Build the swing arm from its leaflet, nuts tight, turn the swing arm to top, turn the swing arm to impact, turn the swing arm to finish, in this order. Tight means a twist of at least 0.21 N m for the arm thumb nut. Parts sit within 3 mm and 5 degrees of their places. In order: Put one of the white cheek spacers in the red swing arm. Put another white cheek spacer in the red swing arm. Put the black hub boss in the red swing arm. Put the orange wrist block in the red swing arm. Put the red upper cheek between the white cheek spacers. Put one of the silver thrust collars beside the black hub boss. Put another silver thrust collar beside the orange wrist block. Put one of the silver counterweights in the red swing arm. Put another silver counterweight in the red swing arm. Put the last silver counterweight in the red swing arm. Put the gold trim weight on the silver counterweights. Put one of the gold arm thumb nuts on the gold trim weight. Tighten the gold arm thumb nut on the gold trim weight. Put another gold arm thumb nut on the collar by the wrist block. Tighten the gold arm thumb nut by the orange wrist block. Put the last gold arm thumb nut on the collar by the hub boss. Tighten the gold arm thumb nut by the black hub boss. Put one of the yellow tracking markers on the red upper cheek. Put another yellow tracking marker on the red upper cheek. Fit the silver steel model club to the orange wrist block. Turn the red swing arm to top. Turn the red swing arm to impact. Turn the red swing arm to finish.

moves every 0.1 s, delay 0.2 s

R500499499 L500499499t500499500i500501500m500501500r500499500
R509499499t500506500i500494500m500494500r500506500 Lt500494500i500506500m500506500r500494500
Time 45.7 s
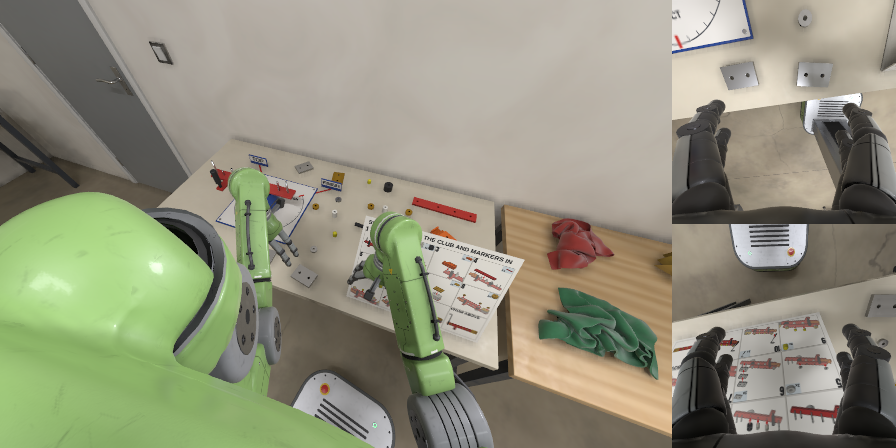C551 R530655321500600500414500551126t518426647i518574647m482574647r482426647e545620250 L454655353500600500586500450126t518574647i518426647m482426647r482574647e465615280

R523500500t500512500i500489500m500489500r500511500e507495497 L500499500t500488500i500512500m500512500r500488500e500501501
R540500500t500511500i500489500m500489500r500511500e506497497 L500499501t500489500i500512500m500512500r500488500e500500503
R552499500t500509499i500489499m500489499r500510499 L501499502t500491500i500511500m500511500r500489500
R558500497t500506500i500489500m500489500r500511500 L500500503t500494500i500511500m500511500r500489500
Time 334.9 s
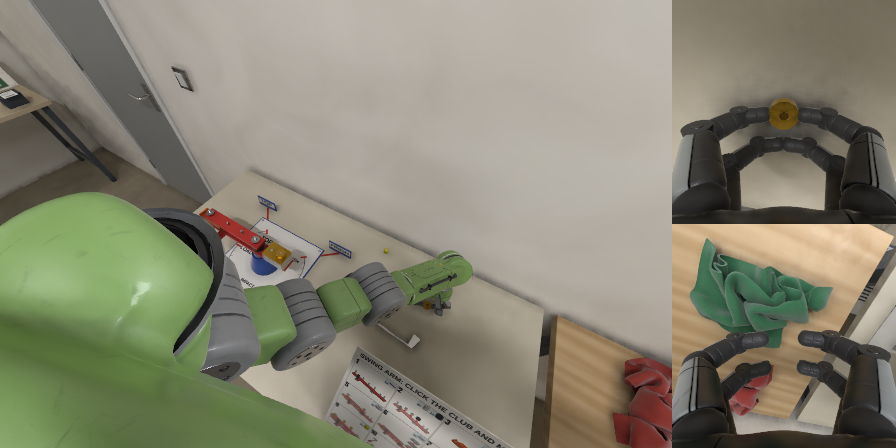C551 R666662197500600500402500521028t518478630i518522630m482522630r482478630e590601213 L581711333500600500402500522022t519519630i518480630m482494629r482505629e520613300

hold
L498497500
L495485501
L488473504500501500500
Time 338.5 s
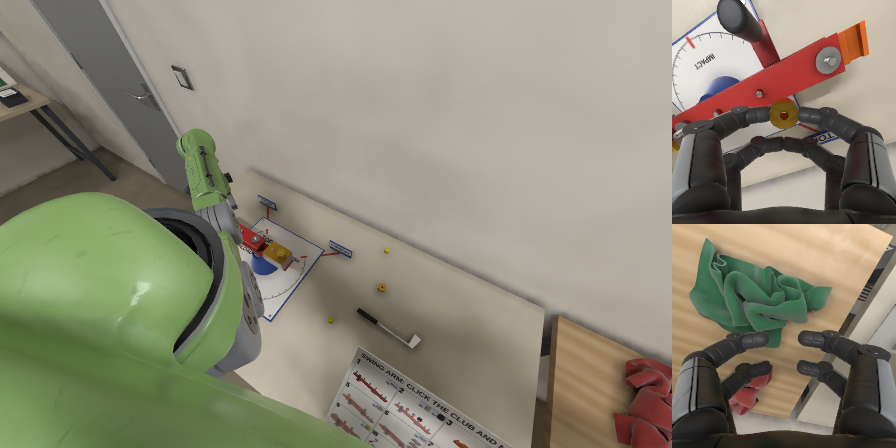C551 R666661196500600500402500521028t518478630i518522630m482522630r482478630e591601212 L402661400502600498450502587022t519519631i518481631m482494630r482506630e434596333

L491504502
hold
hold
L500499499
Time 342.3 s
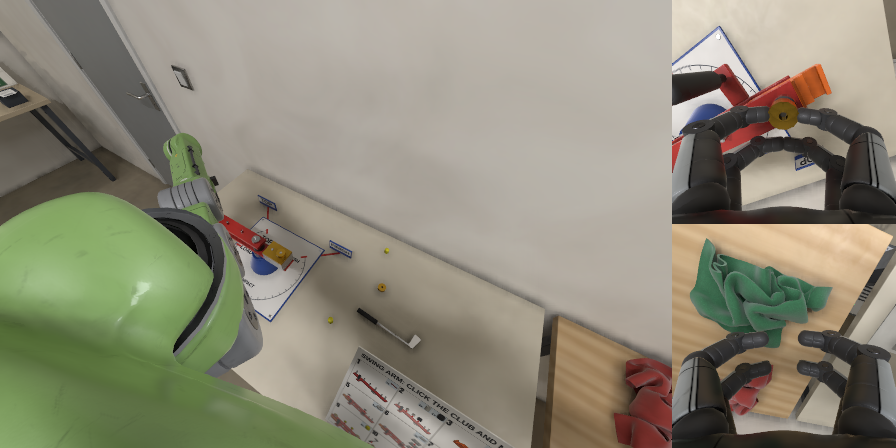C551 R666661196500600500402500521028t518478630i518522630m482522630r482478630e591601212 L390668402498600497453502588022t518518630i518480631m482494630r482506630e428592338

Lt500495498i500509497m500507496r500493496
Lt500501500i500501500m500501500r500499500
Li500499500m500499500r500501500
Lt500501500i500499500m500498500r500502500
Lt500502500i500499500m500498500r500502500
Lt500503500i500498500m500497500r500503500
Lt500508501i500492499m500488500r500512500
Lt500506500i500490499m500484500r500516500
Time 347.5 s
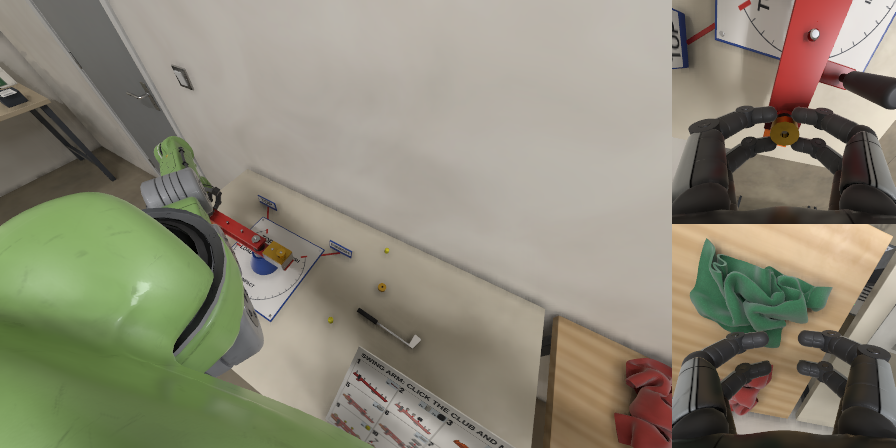C551 R666661196500600500402500521028t518478630i518522630m482522630r482478630e591601212 L386668400500600499480499402014t518515631i518485631m482485630r482515631e425584337

L501499499500446500500
L500498499500446500500
L500499499500445500500
L500500498500445500500
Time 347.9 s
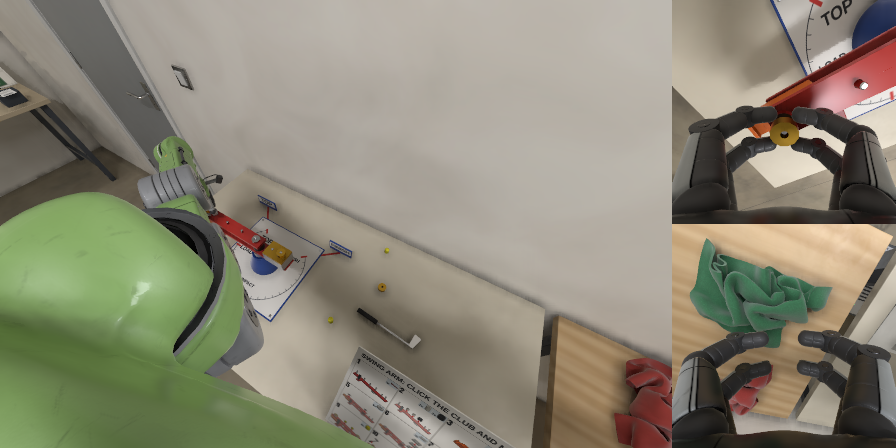C551 R666661196500600500402500521028t518478630i518522630m482522630r482478630e591601212 L387668400500600499562500421014t518515631i518485631m482485630r482515631e425582337

L500499499500446500500
L500499499500446500500
L500499499500446500500
L500499498500446500500
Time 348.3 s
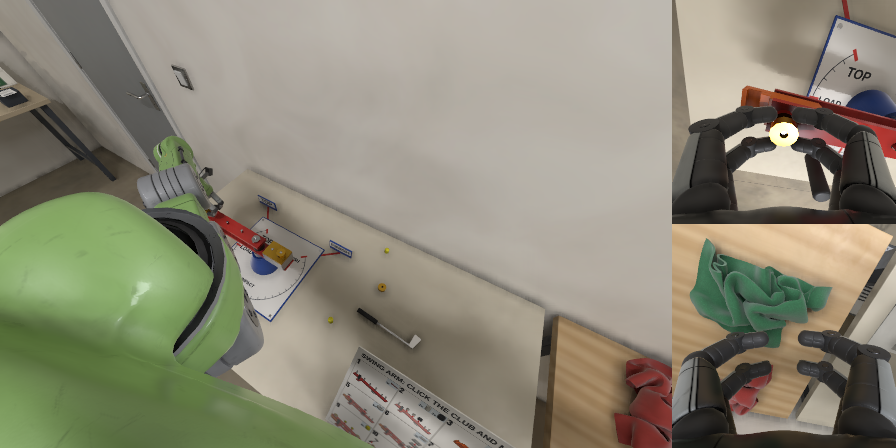C551 R666661196500600500402500521028t518478630i518522630m482522630r482478630e591601212 L387668400500600499597499478014t518515631i518485631m482485630r482515631e425582338

L500499499500446501500
L500499499500445501500
L501499499500445500500
L500499498501446500500
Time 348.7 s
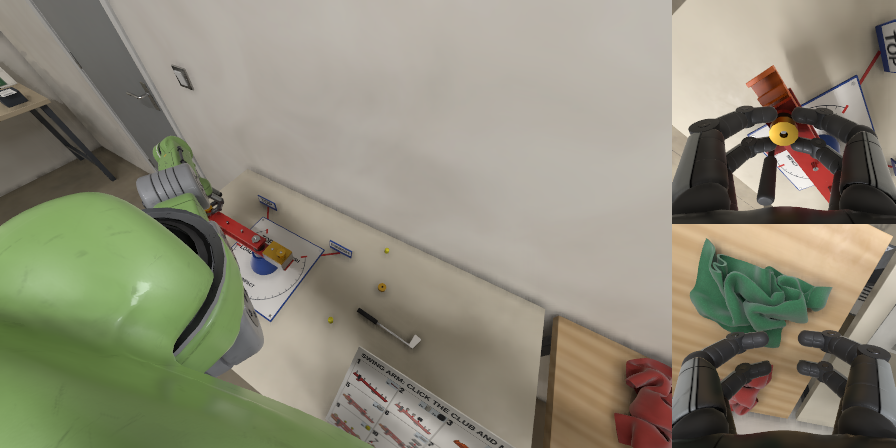C551 R666661196500600500402500521028t518478630i518522630m482522630r482478630e591601212 L386668400500600499586500552014t518515631i518485631m482485630r482515631e425582337

L500499498500458500500
L500499499500478500500
hold
hold
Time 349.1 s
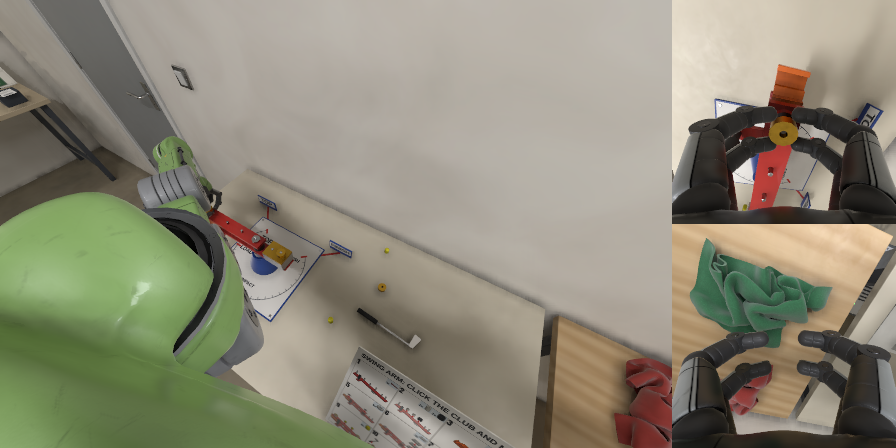C551 R666661196500600500402500521028t518478630i518522630m482522630r482478630e591601212 L387668400500600500530500595014t518515631i518485631m482485630r482515631e425583337

hold
Lt500495500i500505500m500505501r500495500
L500499498
Lt500495500i500505500m500505500r500495500
Lt500496500i500500499m500506500r500495500
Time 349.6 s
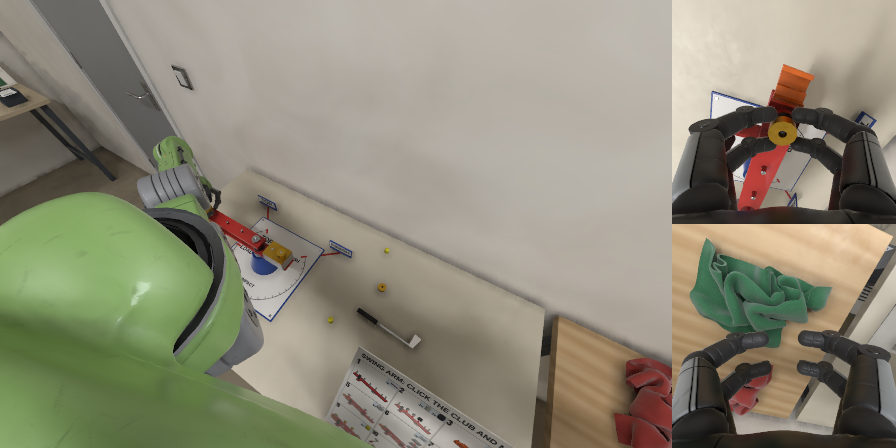C551 R666661196500600500402500521028t518478630i518522630m482522630r482478630e591601212 L387668400500600500525500597009t518512631i518487631m482487631r482513631e425583337

Lt500500499i500503498m500503498r500497498
Lt500497497i500509495m500508495r500492495
Lt500495495i500512493m500510493r500490493
Lt500495496i500510494
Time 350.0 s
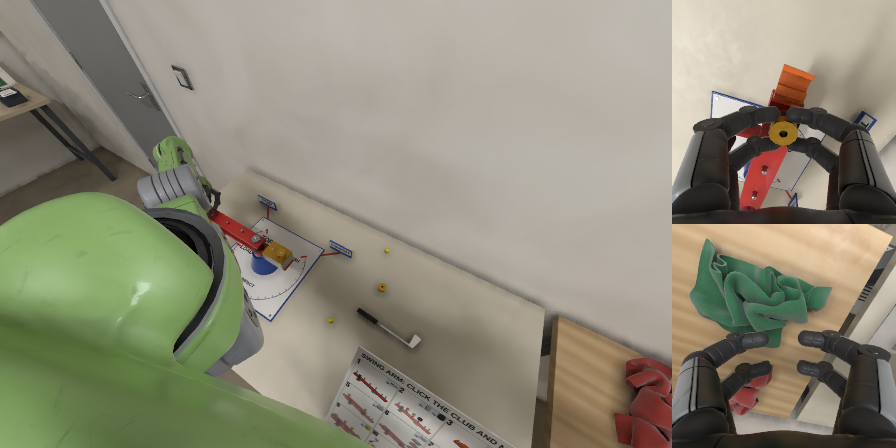C551 R666661197500600500402500521028t518478630i518522630m482522630r482478630e591601212 L387668400500600500525500597005t518510631i518489631m482490631r482510631e425583337

L500498500500504500500t500495497i500510495m500509495r500491496e501505498
L500498500500511500500t500495498
L500497499500525500500t500494497i500509496m500510495r500492496
L500497499501541500500i500510495m500511494r500491495
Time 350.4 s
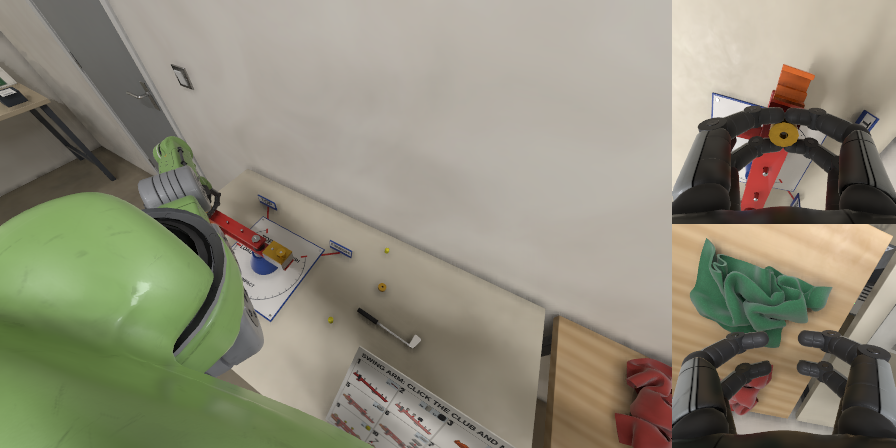C551 R666660197500600500402500521028t518478630i518522630m482522630r482478630e591600212 L387668400501600500529500596000t518508629i518493629m482492629r482507629e425583337

L500498499501552500500t500497498i500506497m500507496r500494497
L500498499500556500500t500494497i500510495m500510494r500490495
L500498499500557500500t500493496i500511494m500512493r500489494
L500498500500557500500i500513493m500513492r500488493
